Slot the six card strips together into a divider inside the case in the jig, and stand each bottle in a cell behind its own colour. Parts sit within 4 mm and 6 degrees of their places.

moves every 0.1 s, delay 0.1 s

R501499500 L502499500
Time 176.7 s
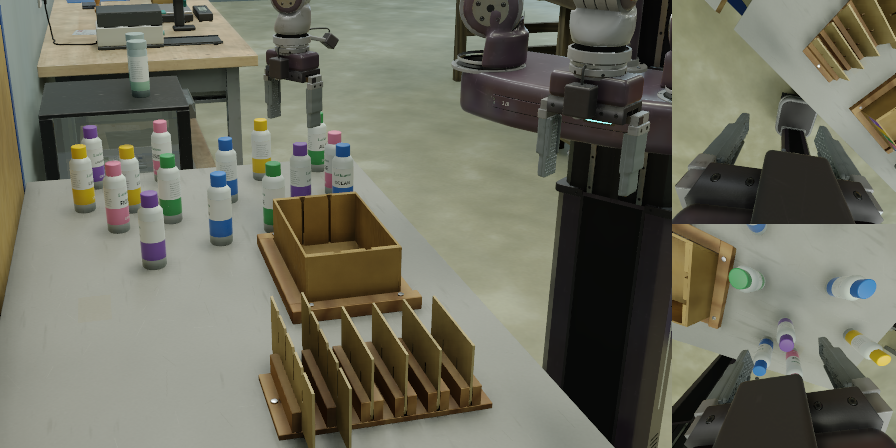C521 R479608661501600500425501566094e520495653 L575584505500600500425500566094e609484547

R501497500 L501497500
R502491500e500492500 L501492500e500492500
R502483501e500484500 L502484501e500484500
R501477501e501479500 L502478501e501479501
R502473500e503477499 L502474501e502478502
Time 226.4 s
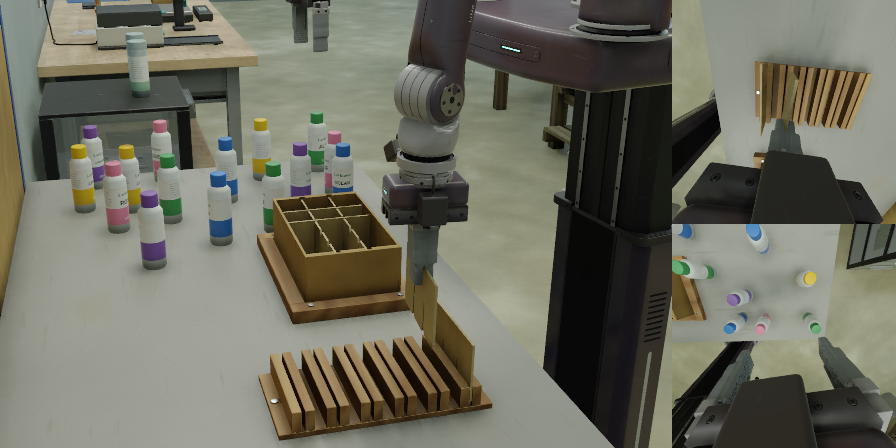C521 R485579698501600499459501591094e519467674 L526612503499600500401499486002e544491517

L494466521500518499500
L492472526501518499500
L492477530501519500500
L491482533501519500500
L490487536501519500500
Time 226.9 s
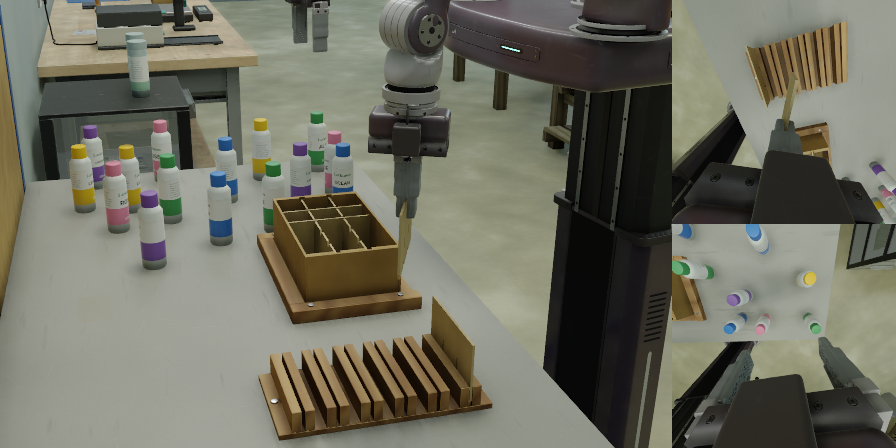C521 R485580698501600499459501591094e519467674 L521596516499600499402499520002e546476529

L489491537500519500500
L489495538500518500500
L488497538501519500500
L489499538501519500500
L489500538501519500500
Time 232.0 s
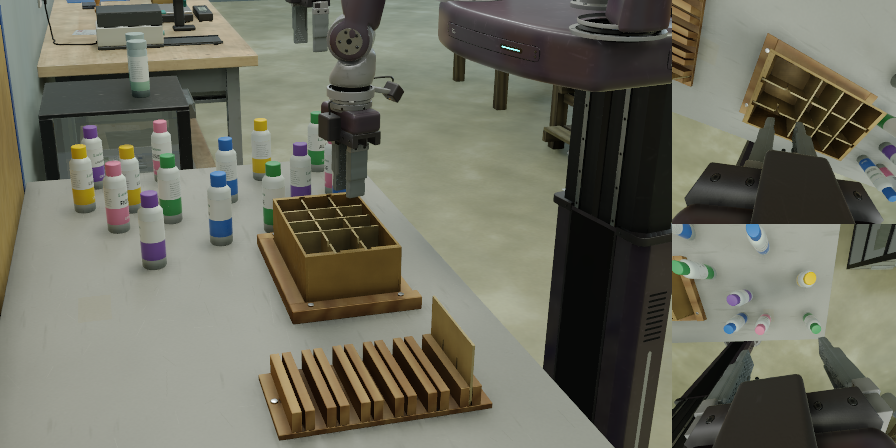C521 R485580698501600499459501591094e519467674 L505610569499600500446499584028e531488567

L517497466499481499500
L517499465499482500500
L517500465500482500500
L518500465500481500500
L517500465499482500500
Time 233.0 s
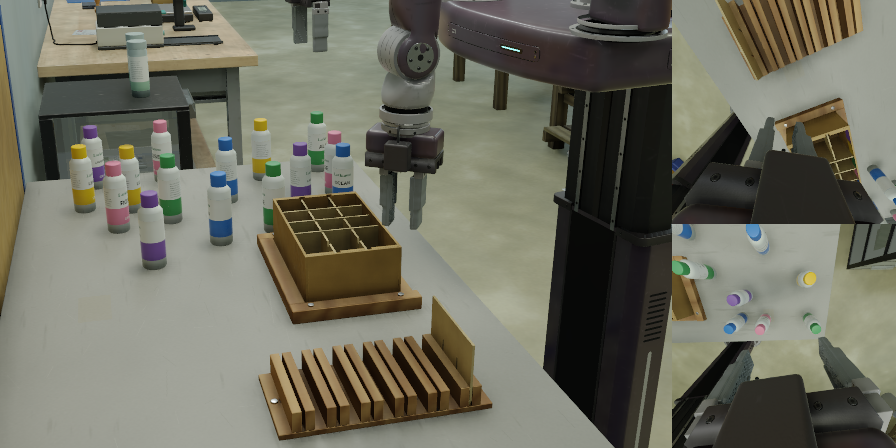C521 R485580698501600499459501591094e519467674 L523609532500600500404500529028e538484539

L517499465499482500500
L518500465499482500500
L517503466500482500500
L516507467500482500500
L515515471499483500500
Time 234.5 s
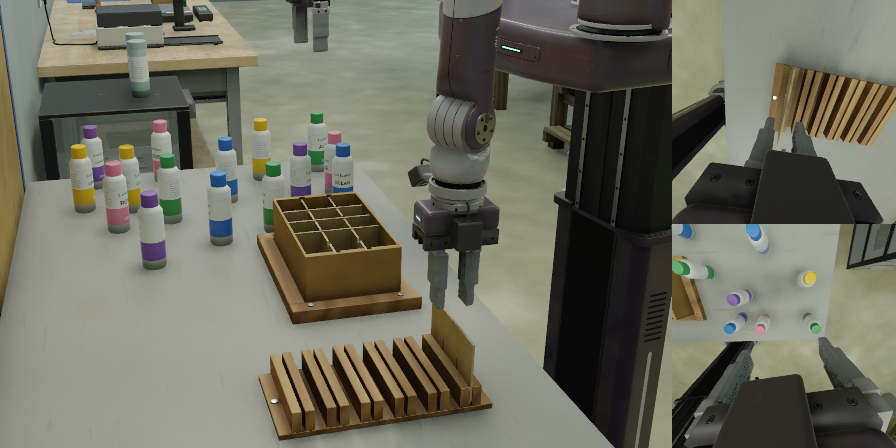C521 R485579698501600499459501591094e519467674 L536624505500600500404500474028e546498514

L503516495
L503520496
L502520498
L501515500
L501509500
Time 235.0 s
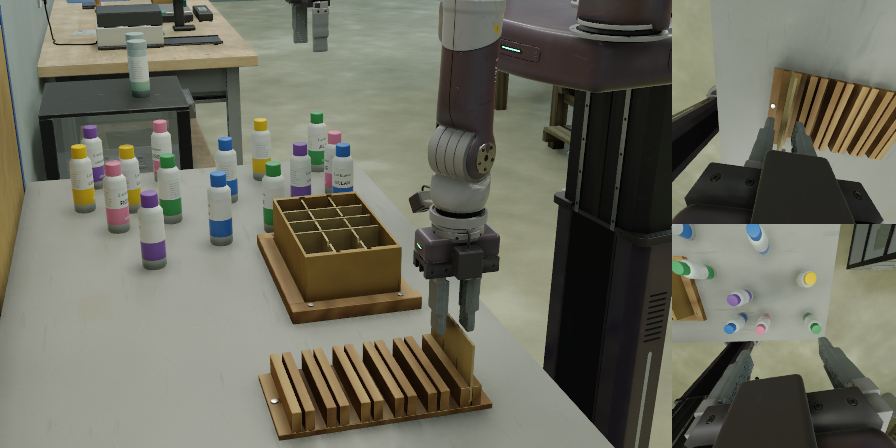C521 R485579698501600499459501591094e519467674 L537633503500600500404500474028e545506511

L501504500
hold
hold
L501499500500500500472
hold
hold
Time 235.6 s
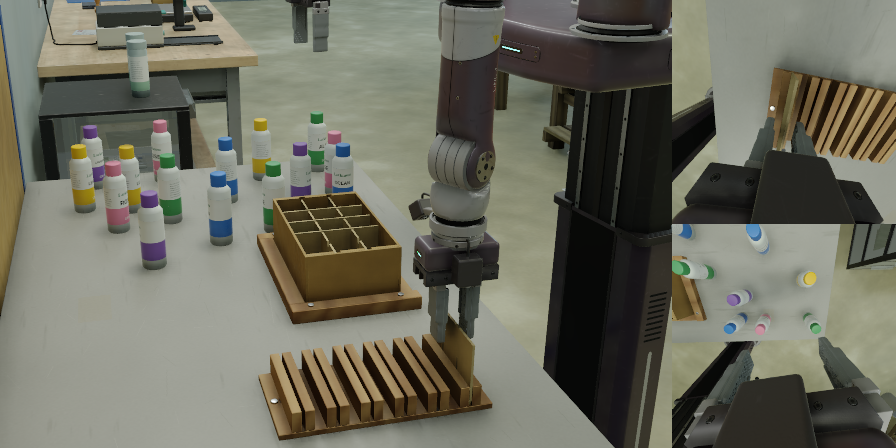C521 R485579698501600499459501591094e519467674 L537635503500600500404500474022e545508511

hold
L501498501
L501488501
L501476500
L501463500500502500500
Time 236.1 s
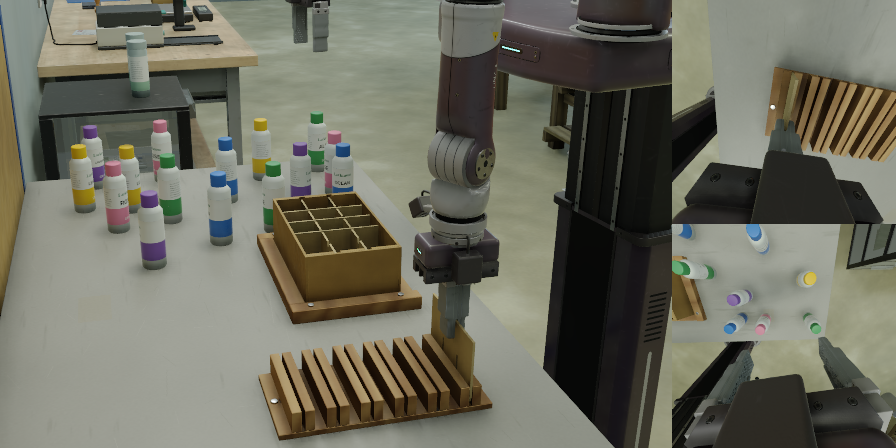C521 R485579698501600499459501591094e519467674 L537633503500600500403500474002e545506512

L501454501500506500500
L500453504500511500500
L499457506500516499500
L497461508500518499500
L495464511500519499500
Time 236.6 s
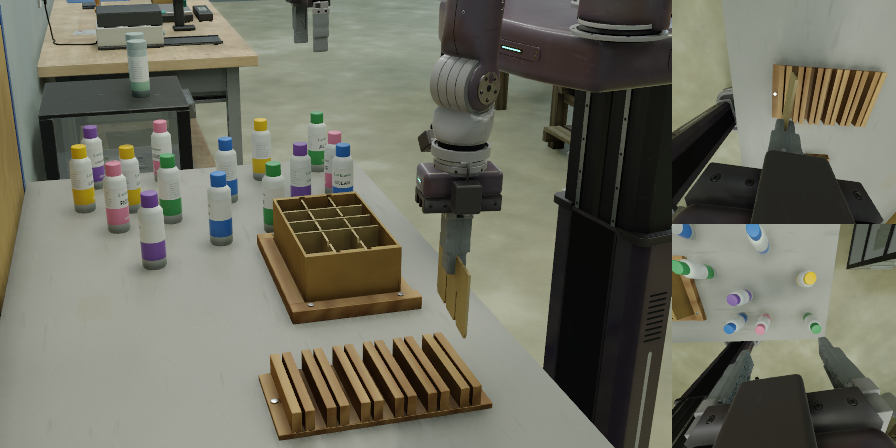C521 R485579698501600499459501591094e519467674 L536610505499600499401499489002e550485518

L493468516501519500500
L490473521501518500500
L488481526501517500500
L486488529500518500500
L485494532500519500500
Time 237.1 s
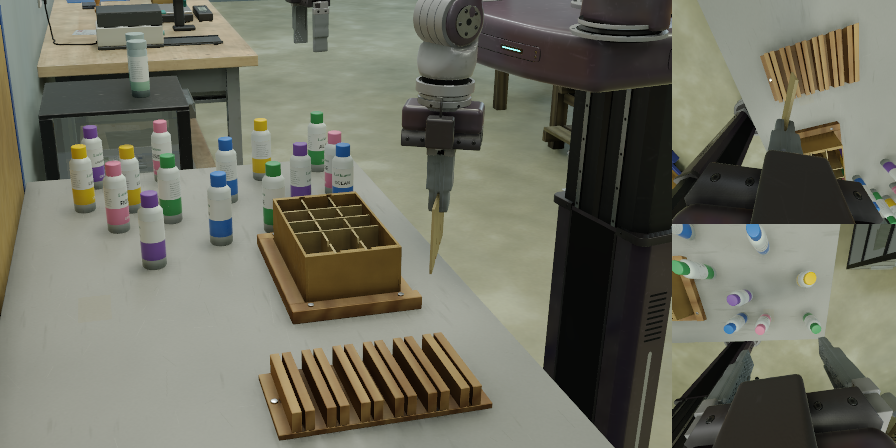C521 R485579698501600499459501591094e519467674 L532595513500600499402500520002e552472529

L484498533501519500500
L483500534501519500500
L483501534501518500500
L484500534501518500500
L484500534501519500500
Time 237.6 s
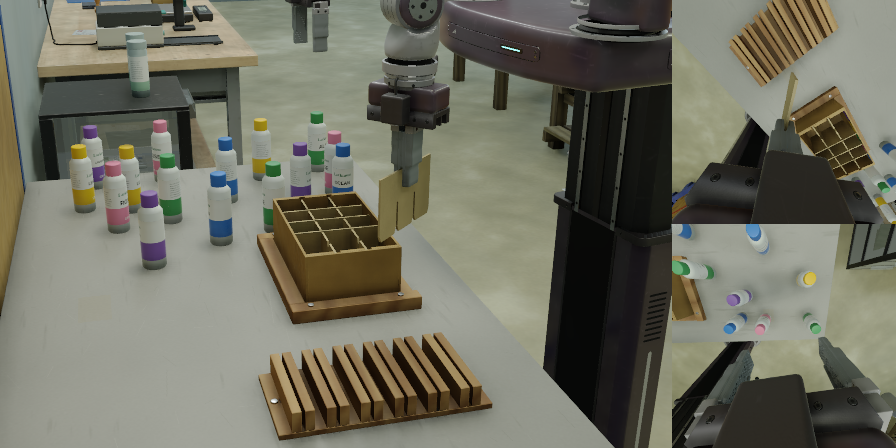C521 R485580698501600499459501591094e519467674 L522593532500600499416501555002e546471542

L484500534501519500500
L484501534501519500500
L484503534500519500500
L483505533500519501500
L485509532501519501500
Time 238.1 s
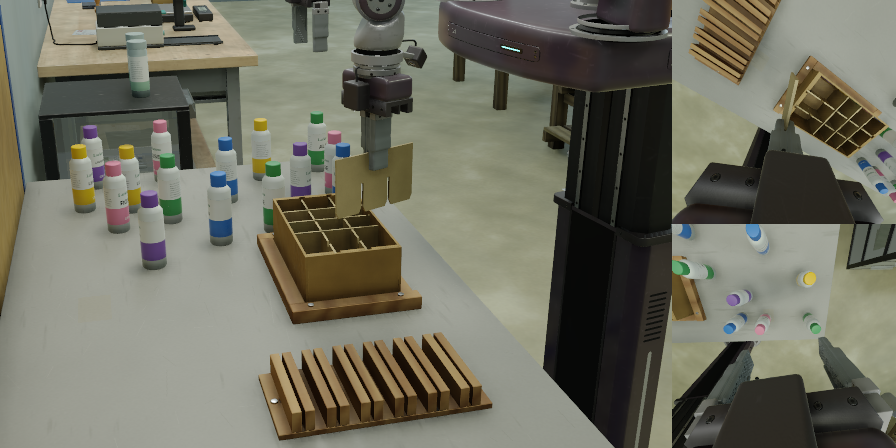C521 R485580698501600499459501591094e519467674 L513593549501600499438501578002e541473554

L486513531501518500500
L486520529501517500500
L488527525501516501500
L493528516501511501500
L497523507
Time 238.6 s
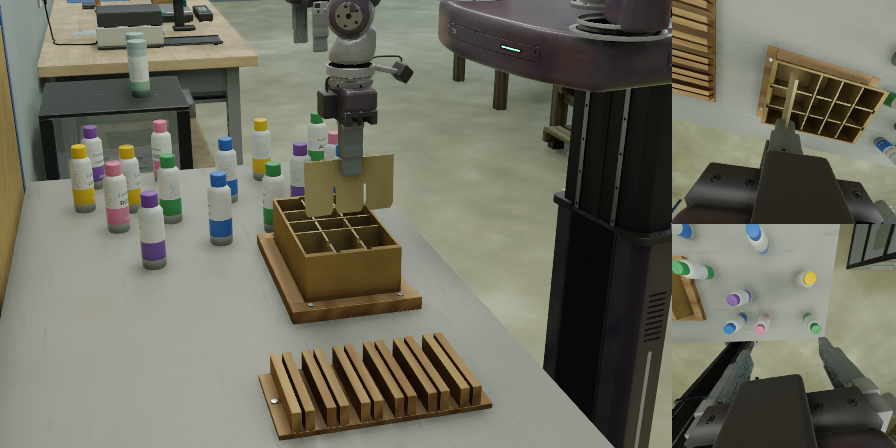C521 R485580698501600499459501591094e519467674 L504603566500600499470501595002e533482565

L500513502500502501500
L501504500
L502500500500500500500
hold
hold
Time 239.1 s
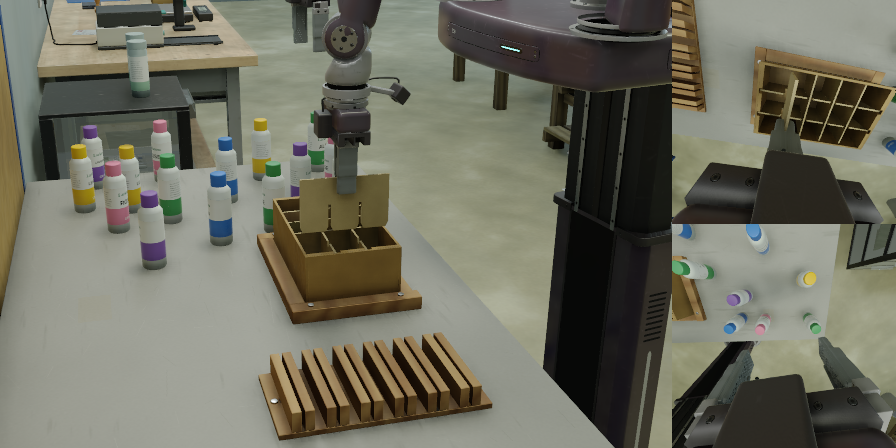C521 R485579698501600499459501591094e520467674 L503609568500600499474501597002e530488566

hold
L501507499
L501515498501500499500
L501517498
L501517499
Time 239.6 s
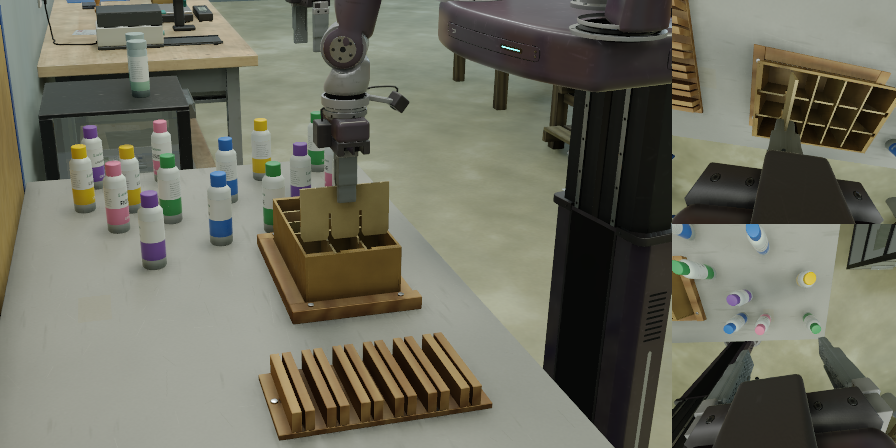C521 R485580698501600499459501591094e520467674 L503613568501600500474500597002e529491566

L501523500
L501529500
L502532500
L502532499
L502525499
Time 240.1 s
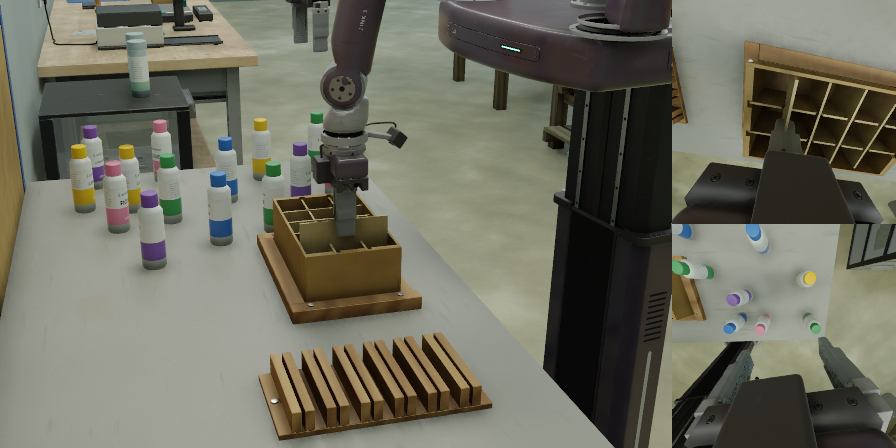C521 R485580698501600499459501591094e520467674 L503628568501600500474500597002e525503566

L502517499
L502510500
L502506500
L501503499
hold
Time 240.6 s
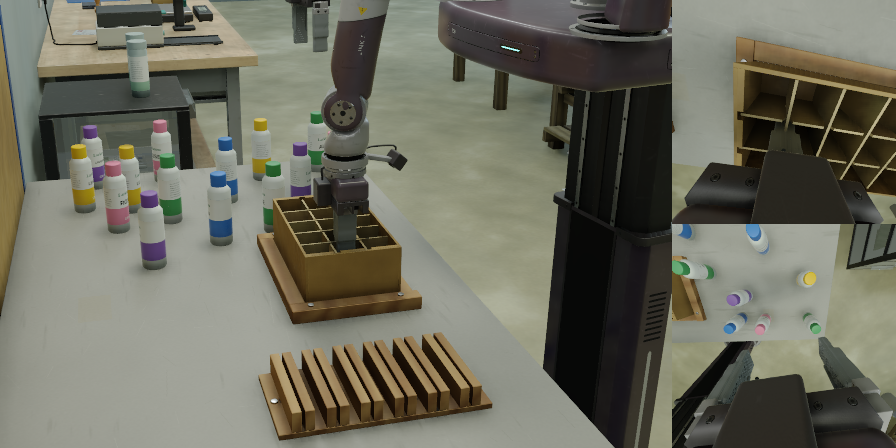C521 R485580698501600499459501591094e520467674 L503635568501600500474500597002e523511567

hold
hold
L501500499500500500500
hold
hold
hold
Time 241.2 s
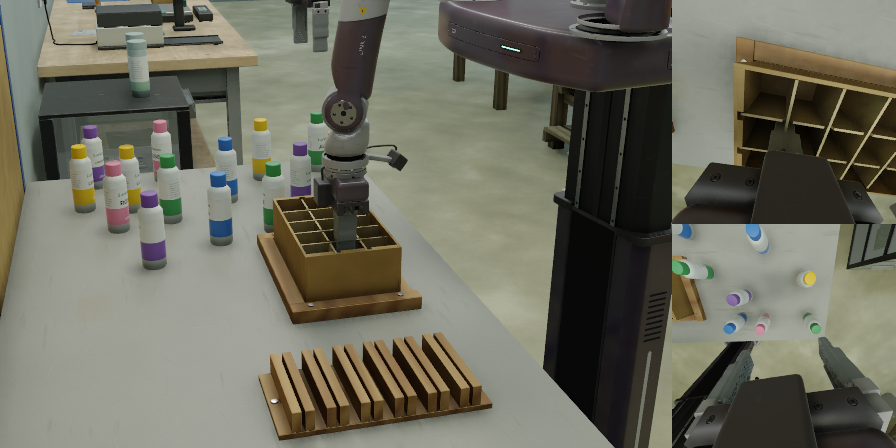C521 R485580698501600499459501591094e519467674 L503635568500600500474500597002e523511566

L501499499
hold
hold
hold
L501499500500500500519
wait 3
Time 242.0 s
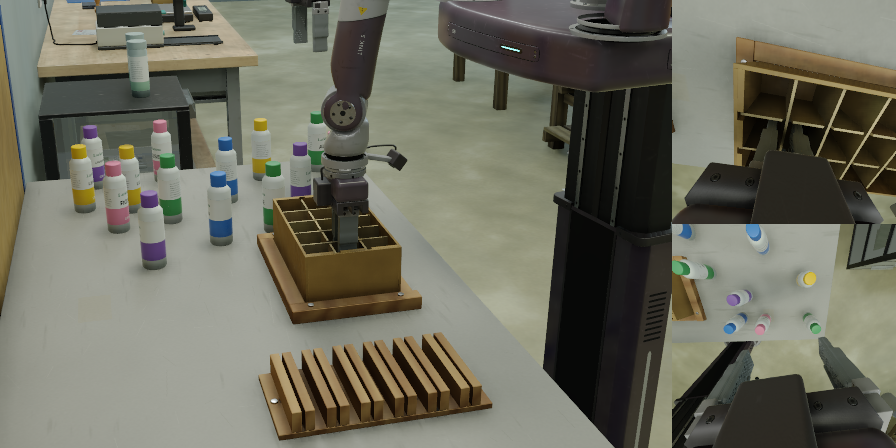C521 R485580698501600499459501591094e520467674 L503635568501600500474500597021e523511566

R501500497500500500460 L502497499
R499504490500500500460 L502488499
R497509480500501500474 L502476499500499500500
R495515469500502501500 L503462496
R492519461500502501500 L508453492
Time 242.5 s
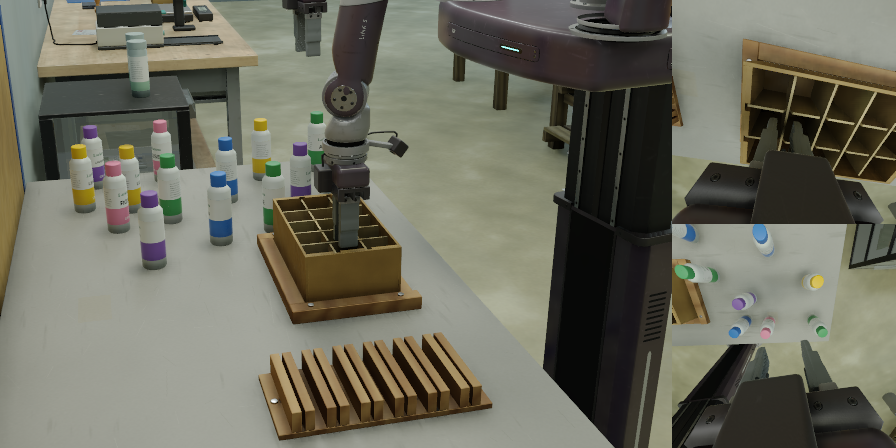C521 R484583692501600499460501592047e518467672 L503628568500600500473500596021e524506566

R491520457500503501500 L516454484
R491521456500504501500 L524460476500500500500
R491521456500504501500 L531469468
R490521456500503501500 L536478464
R490522455499503501500 L538486462
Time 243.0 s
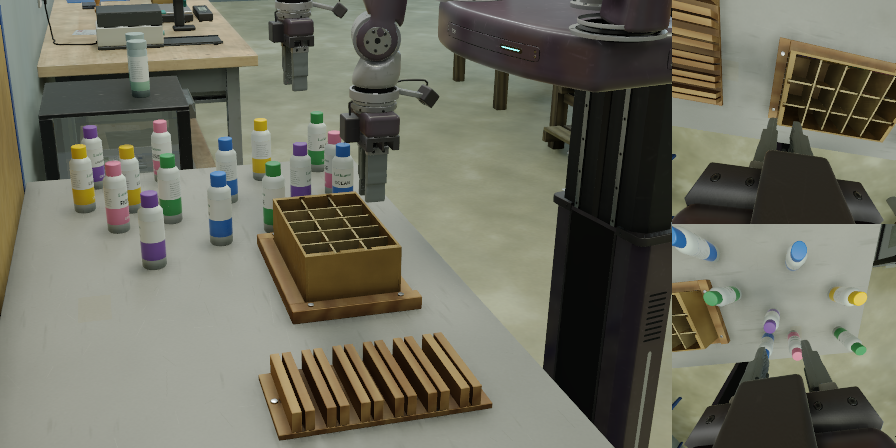C521 R479595669501600501466500594047e509474662 L514607556499600500473500596021e534484558

R490522455499504501500 L539492460500500499540
R490521456499504501500 L540496459500500499540
R490521456499503501500 L540499460499500499540
R491521457499503501500 L540501461499500500533
R491519460499503501500 L537503463
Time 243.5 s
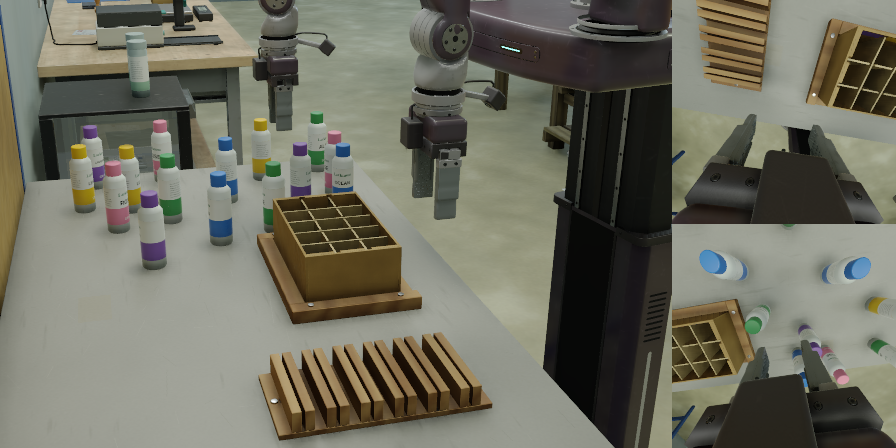C521 R473607645501600501472499596047e499484647 L535604535500600500473500596090e544477541

R493515468 L528504471
R496510478 L519503481
R499504490 L509501491
hold
hold
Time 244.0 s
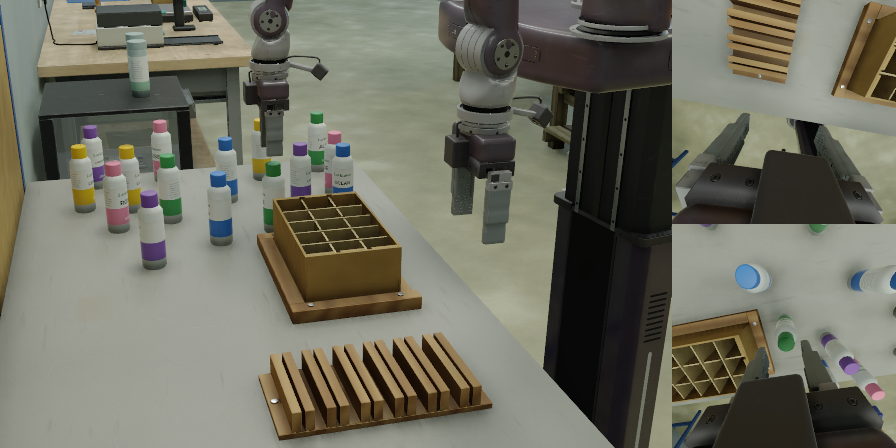C521 R471613633500600501474499597047e496491637 L546606524500600500473499596094e552479528

hold
L501499499
hold
hold
hold
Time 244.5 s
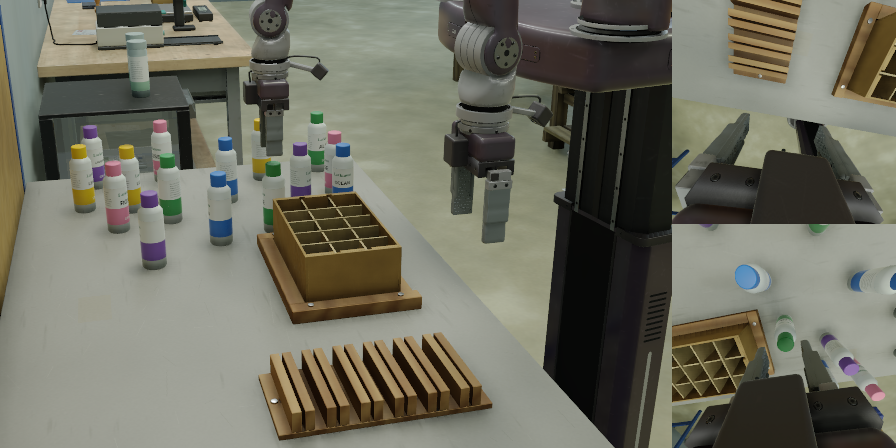C521 R470613633500600500474500597047e496491637 L546606524500600500473500596094e553479529

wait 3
R501499501
hold
hold
R502500500
R502507501
R502515502
